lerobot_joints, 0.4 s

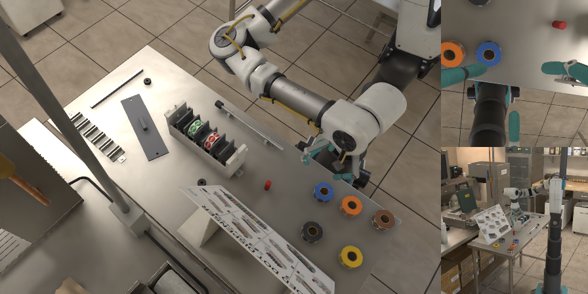R joints 55 33 -64 114 -113 112 11, 365 -81 187, -7 -9 -99, -49 -86 12, 78, tips 0 -46 199, 39 22 200, -39 22 199. Torso joints 537. Base. Camera 855 -137 998, -43 -22 -88, -48 87 1
{"j1.pos": 55.2, "j2.pos": 33.4, "j3.pos": -64.5, "j4.pos": 114.3, "j5.pos": -112.6, "j6.pos": 111.6, "j7.pos": 11.3, "grip.pos": 44, "thumb_x.pos": 0.0, "thumb_y.pos": -45.5, "thumb_z.pos": 199.1, "index_x.pos": 39.2, "index_y.pos": 22.4, "index_z.pos": 199.5, "middle_x.pos": -39.4, "middle_y.pos": 22.1, "middle_z.pos": 199.4, "t1.pos": 537.0, "forward.pos": 0.0, "left.pos": 0.0, "turn_left.pos": 0.0}

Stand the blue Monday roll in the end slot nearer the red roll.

{"j1.pos": 62.5, "j2.pos": 23.9, "j3.pos": -86.9, "j4.pos": 100.2, "j5.pos": -112.5, "j6.pos": 99.6, "j7.pos": 18.8, "grip.pos": 45, "thumb_x.pos": 0.0, "thumb_y.pos": -45.7, "thumb_z.pos": 199.2, "index_x.pos": 39.5, "index_y.pos": 22.5, "index_z.pos": 199.5, "middle_x.pos": -39.7, "middle_y.pos": 22.2, "middle_z.pos": 199.5, "t1.pos": 537.1, "forward.pos": 0.0, "left.pos": -0.1, "turn_left.pos": 0.0}
